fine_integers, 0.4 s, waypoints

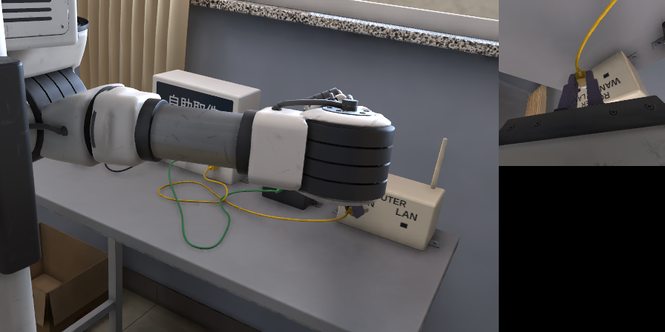R 775 -185 88, 42 -18 -89, 41 91 0, 15. Camera -66 -548 531, 74 55 -39, 62 -78 10
77510,-18478,8823,5552,26185,-1286,1475

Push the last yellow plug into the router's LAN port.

79132,-24920,6397,-1149,26516,331,793
